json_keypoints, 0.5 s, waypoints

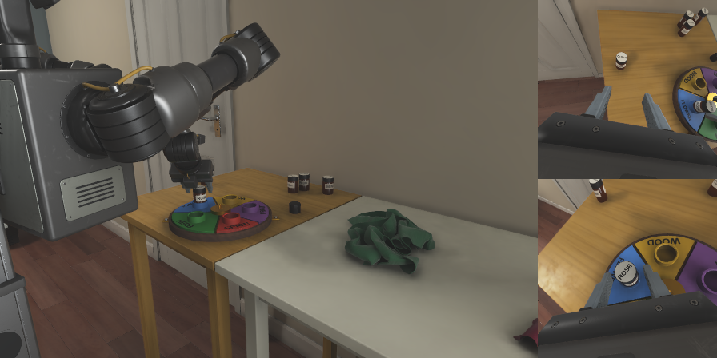R 466 -23 905, 59 34 -73, 50 -87 0, 55. L 579 235 998, 54 -34 -77, -52 -85 1, 55. Camera -319 -765 1237, 81 51 -28, 53 -85 -2
{"right": {"points": [395.0, -63.4, 992.1, 447.8, 9.8, 904.6, 484.8, -55.0, 904.6]}, "left": {"points": [513.5, 275.7, 1089.9, 559.4, 203.0, 998.1, 598.4, 266.7, 997.6]}}

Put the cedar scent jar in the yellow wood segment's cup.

{"right": {"points": [414.0, -131.5, 1065.4, 466.7, -58.8, 977.4, 503.5, -123.8, 977.4]}, "left": {"points": [597.9, 229.6, 1036.7, 654.5, 165.4, 944.7, 683.4, 234.4, 944.7]}}
